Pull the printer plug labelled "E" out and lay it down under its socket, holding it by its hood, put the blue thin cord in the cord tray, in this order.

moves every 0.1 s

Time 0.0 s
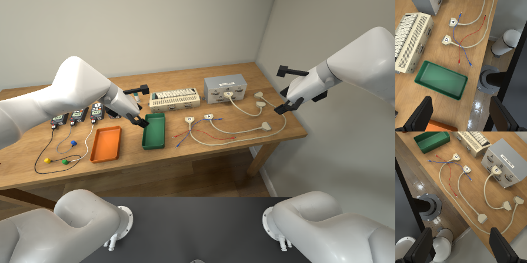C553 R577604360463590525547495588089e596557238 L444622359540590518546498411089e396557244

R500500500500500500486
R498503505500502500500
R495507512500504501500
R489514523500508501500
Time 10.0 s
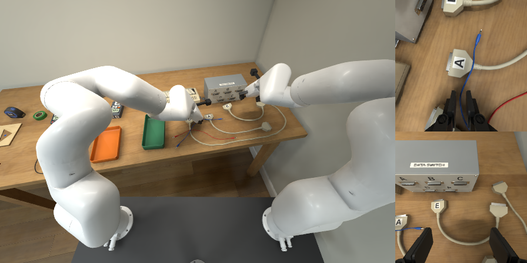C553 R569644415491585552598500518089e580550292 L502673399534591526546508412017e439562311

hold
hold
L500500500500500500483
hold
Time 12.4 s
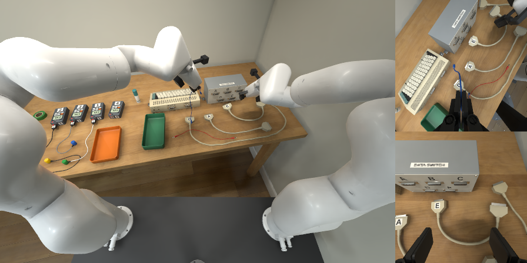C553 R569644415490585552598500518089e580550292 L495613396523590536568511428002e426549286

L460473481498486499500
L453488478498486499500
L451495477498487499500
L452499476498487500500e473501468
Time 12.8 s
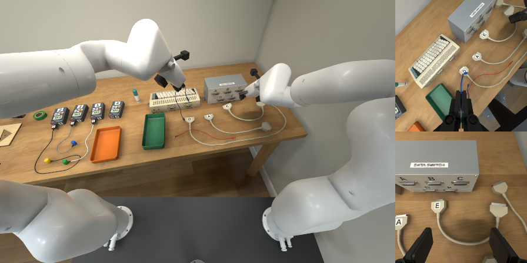C553 R569644415490585552598500518089e580550292 L477607387518591537581508441002e416548273

L451500476498487500500
R500500500 L451500476498488499500
L452500477498488499500
L456501479498489499500
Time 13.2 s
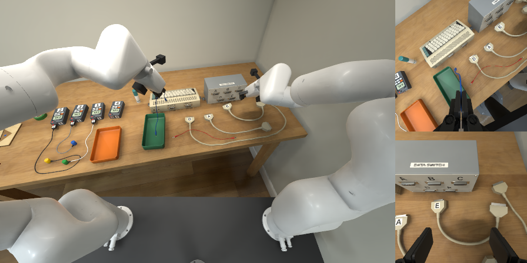C553 R569644415490585552598500518089e580550292 L458607378513591538590506456002e406550260

L462501481498490499500
L468500484498492500500
L473499488498493500500
L480500491498495500500
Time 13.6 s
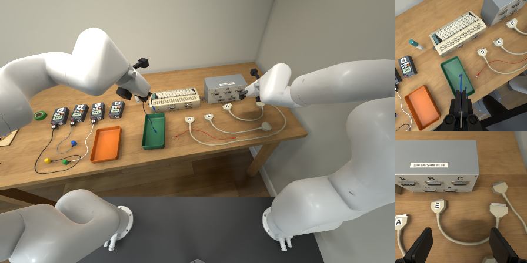C553 R569644415490585552598500518089e580550292 L445607372510592537594504466002e402553250

L486500494499496500500
L493501496
hold
hold
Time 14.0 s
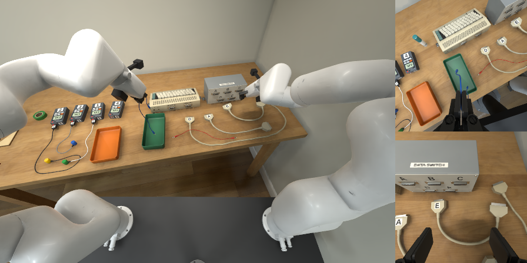C553 R569644415490585552598500518089e580550292 L443608371509592537595504468002e401554248

hold
hold
hold
hold
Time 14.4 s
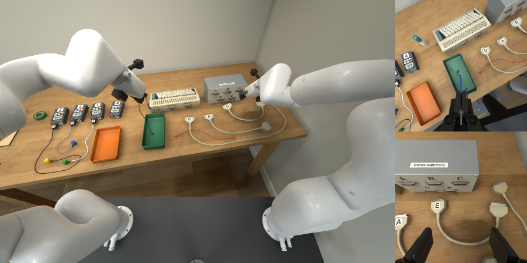C553 R569644415490585552598500518089e580550292 L443608371509593537595504468002e401554248

hold
hold
hold
hold
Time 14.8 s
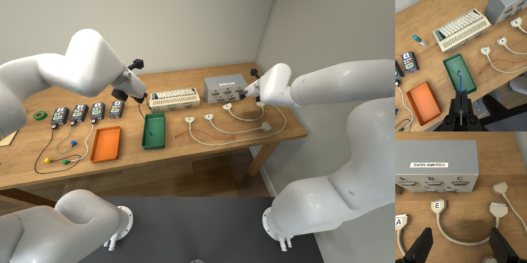C553 R569644415490585552598500518089e580550292 L443608371509593537595504468002e401554248

hold
hold
hold
hold
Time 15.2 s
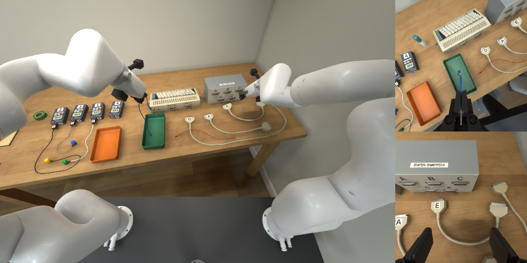C553 R569644415490585552598500518089e580550292 L443608371509593537595504468002e401554248

hold
hold
hold
L503509497501501500500
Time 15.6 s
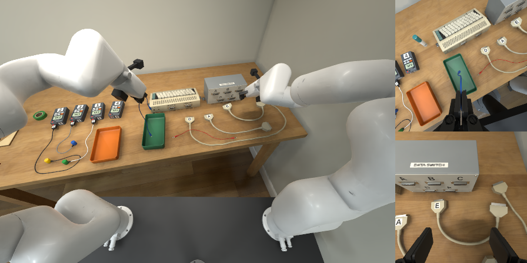C553 R569644415490585552598500518089e580550292 L443608371509592537595504468002e401554248

L505519493501503501500
L507530489500505502500
L507534490501506503500
L503539493501511505500
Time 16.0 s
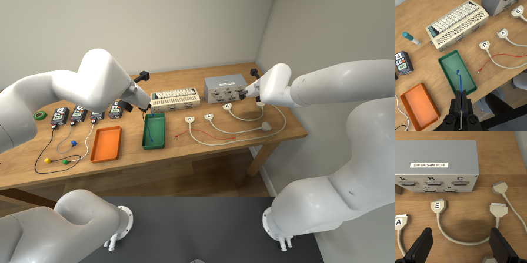C553 R569644415490585552598500518089e580550292 L445619367508592537592507461002e401554246

L498540498502515506500
L493538502502518507500
L493539504502519507500
L492539506502519508500
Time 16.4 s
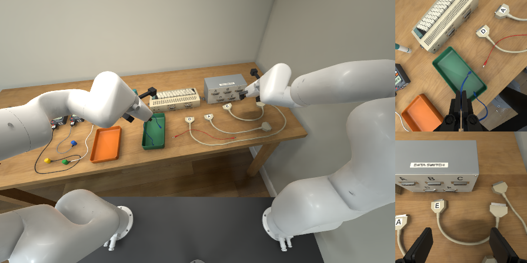C553 R569644415491585552598500518089e580550292 L443635368508593537579517440002e401553250

L492538508502518507500
L495535514502515506500
L497534521501512504500
L499530527501509503500
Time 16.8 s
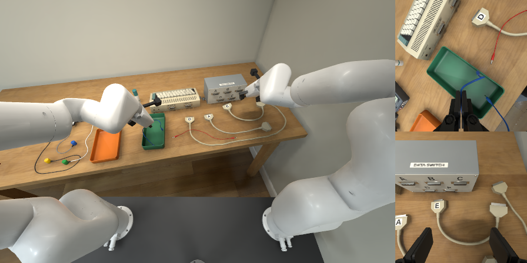C553 R569644415491585552598500518089e580550292 L441649374509593536564523426002e405549262

L499528530502507503500
L500528532502507503500
L501527532501507502500
L500523529501507502500
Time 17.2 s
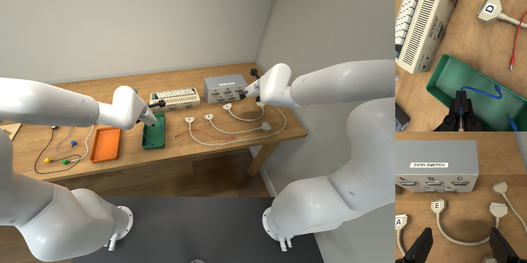C553 R569644415491585552598500518089e580550292 L441659386509593536555525421002e415548280

L499519524501506501500
L497516522502505501500
L497515521501505500500
L497515520501506500500
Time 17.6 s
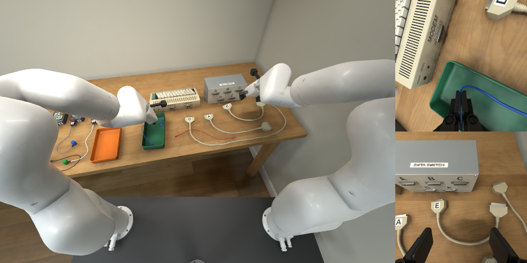C553 R569644415491585552598500518089e580550292 L440666395512592536548527417002e425550291

L497515519500506500500
L498514517500505500500
L499511515500504500500
L499507509500503500500
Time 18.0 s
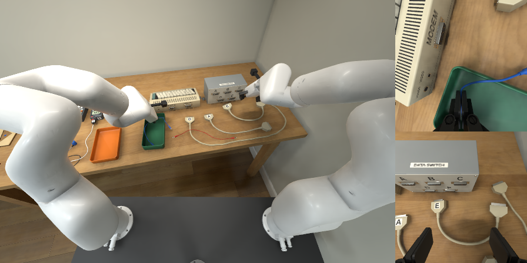C553 R569644415491585552598500518089e580550292 L439671401514593535543527414002e429554300

hold
hold
hold
hold
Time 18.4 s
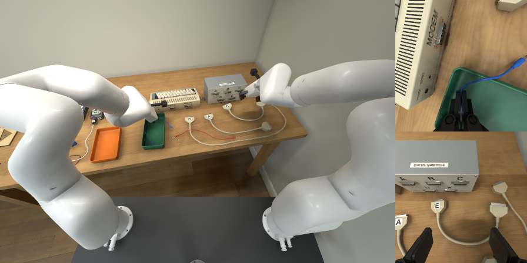C553 R569644415490585552598500518089e580550292 L440671402514592535542527413002e429554301

hold
hold
hold
hold
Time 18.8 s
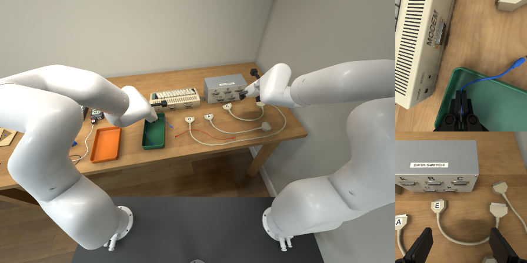C553 R569644415490585552598500518089e580550292 L440671402514592535542527413002e429554301

hold
hold
hold
L499491496500498500500
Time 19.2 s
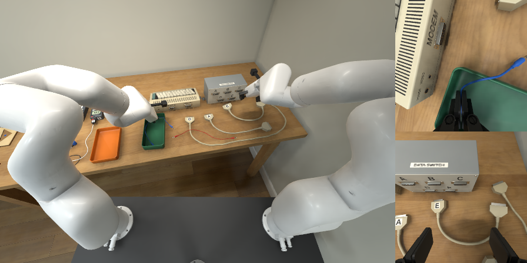C553 R569644415490585552598500518089e580550292 L439671401514592535542527413002e429554301

L498481491500495499500
L497468485500491498500
L497463479499490497500
L498457477499489497500
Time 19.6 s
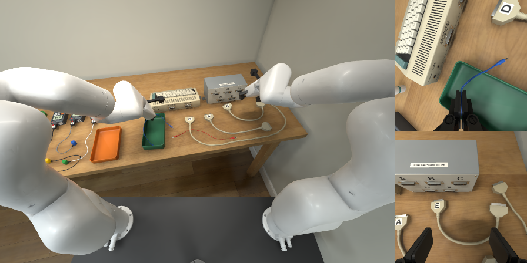C553 R569644415490585552598500518089e580550292 L439658395512592537553526419002e423550290

L497456476498488497500
L497456476498488497500
L495455476498488497500
L496458475498488497500
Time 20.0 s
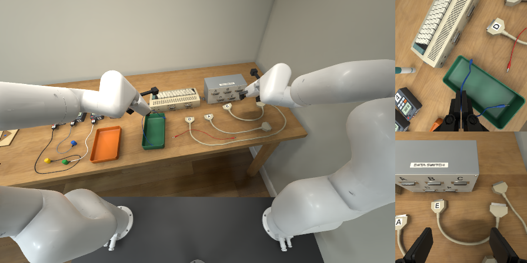C553 R569644415490585552598500518089e580550292 L437641386510592538566522428002e409548271

L497462473498489498500
L499473470498491498500
L500483468499494498500e483511463
L500494470499496499500e485511470
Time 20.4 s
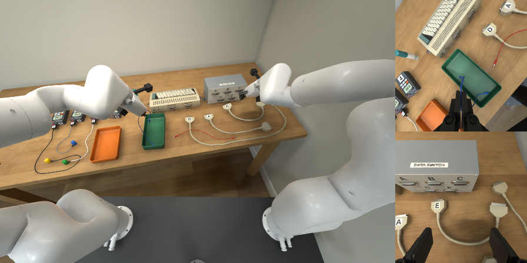C553 R569644415490585552598500518089e580550292 L437632374509592538574519436002e401551255

L500497477499497499500
L500500487
hold
L500500499
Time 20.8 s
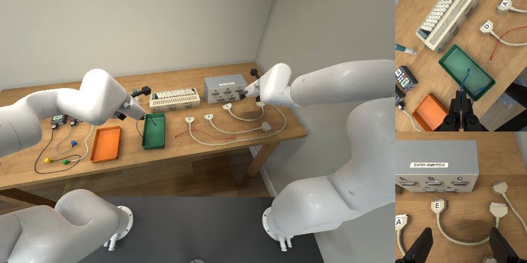C553 R569644415490585552598500518089e580550292 L437632369509592537576518437002e398554249

hold
hold
hold
hold
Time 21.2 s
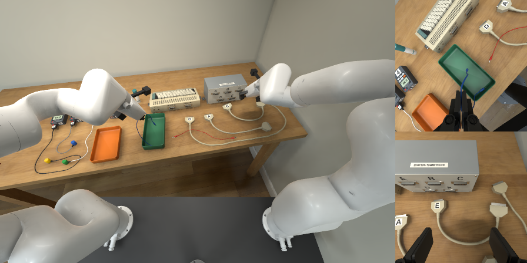C553 R569644415490585552598500518089e580550292 L437631369509592537576518437002e398554249

hold
hold
hold
hold
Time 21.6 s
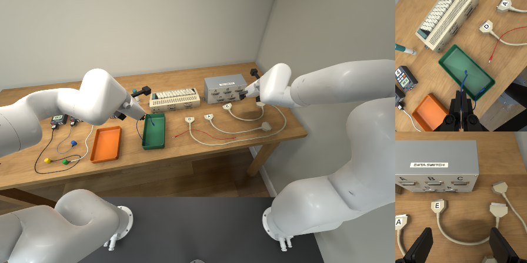C553 R569644415490585552598500518089e580550292 L437631369509592537576518437002e398554249

hold
hold
hold
hold
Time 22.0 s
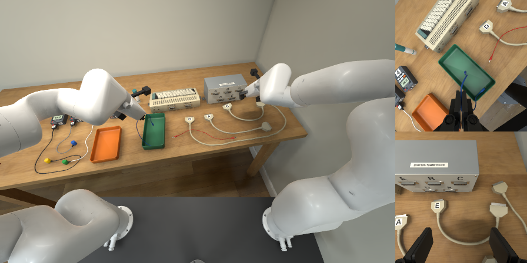C553 R569644415490585552598500518089e580550292 L437631369509592537576518437002e398554249

hold
hold
hold
hold
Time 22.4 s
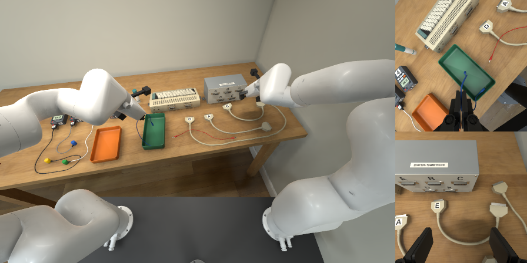C553 R569644415490585552598500518089e580550292 L437631369509592537576518437002e398554249

L503509500
L505519500
L507531502500501501500
L507534507501502501500
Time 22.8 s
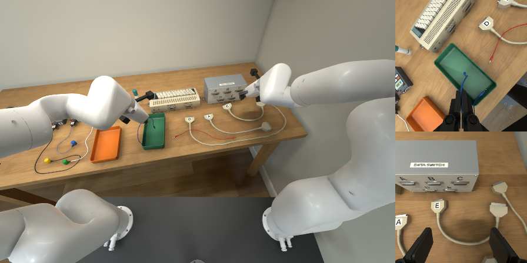C553 R569644415491585552598500518089e580550292 L439639370508593537575519437002e400553252

L506536513501504501500
L505533520501506502500
L504530525501507502500
L504529529501507503500
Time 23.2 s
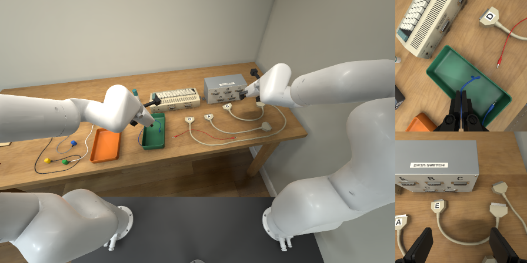C553 R569644415491585552598500518089e580550292 L441652378509593536570521431002e408548267

L503528529502506502500
L504527530502507502500
L501524527502507502500
L499519525502508503500
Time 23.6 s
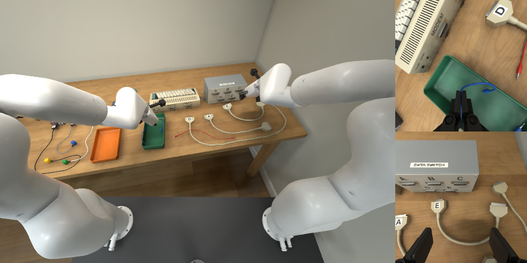C553 R569644415491585552598500518089e580550292 L442662389509592537562523425002e419548284

L496516522501510503500
L496515520501512502500
L494514519501512501500
L494513519501512501500
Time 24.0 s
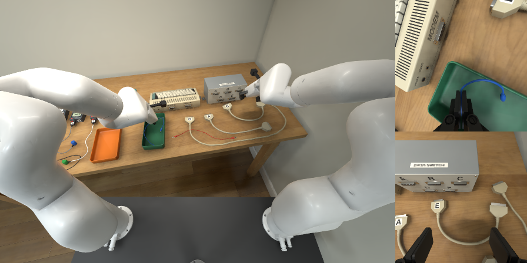C553 R569644415491585552598500518089e580550292 L440668396513592536549526417001e426551294

L495511518501511502500
L496509514501510502500
L497506508
hold
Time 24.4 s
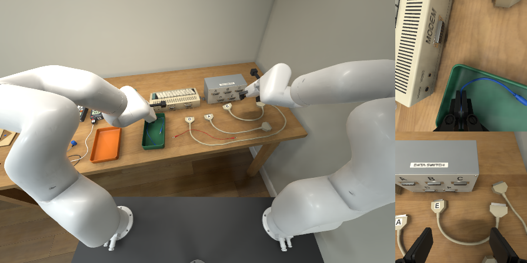C553 R569644415491585552598500518089e580550292 L438671401515592535539527412001e428554301

hold
hold
L500500500
hold
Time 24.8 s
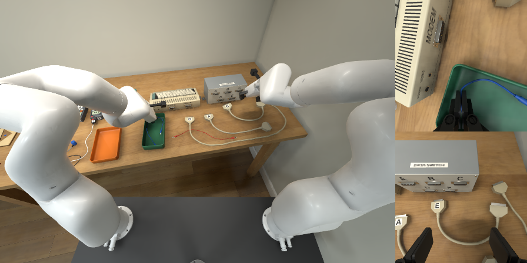C553 R569644415490585552598500518089e580550292 L438671401515592535539527412001e428554301

hold
hold
L500500500500501500513
hold
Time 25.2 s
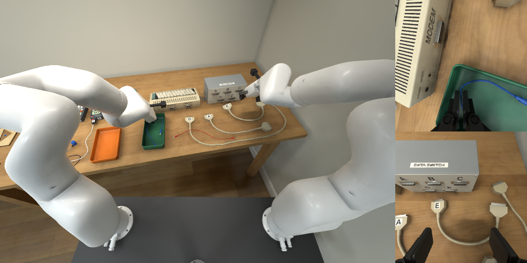C553 R569644415490585552598500518089e580550292 L438671401515592535539527412012e428554301

hold
hold
L500496500
L500488500
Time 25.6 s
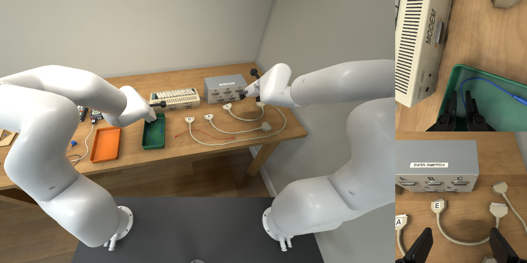C553 R569644415490585552598500518089e580550292 L438670401515592535539527412015e428554301

L500477500
L500469500
L498463498500499500540
L497460494499500500540
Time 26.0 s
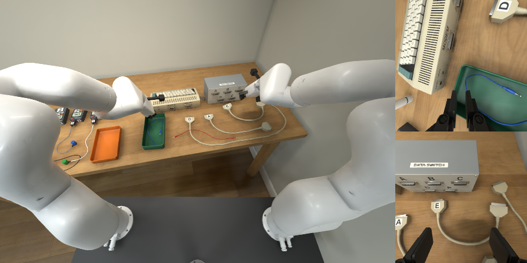C553 R569644415490585552598500518089e580550292 L438658401515592536539528412018e424551293

L496457490499500500540
L494455487500500500540
L494458485500500500540
L494467488499500499527
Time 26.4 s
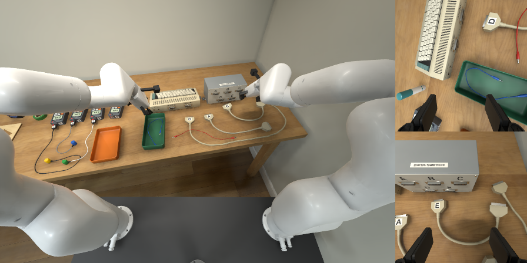C553 R569644415490585552598500518089e580550292 L436641396515592536539528412086e415548280

L496480492
L498491496499500500500
hold
hold
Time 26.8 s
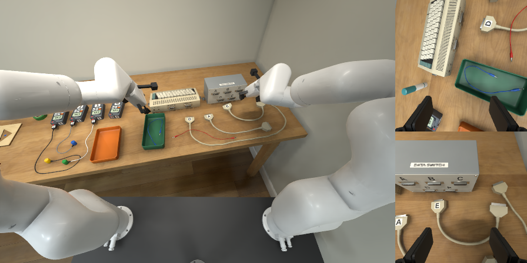C553 R569644415490585552598500518089e580550292 L435638394515592535539527412088e413548275

hold
hold
hold
hold
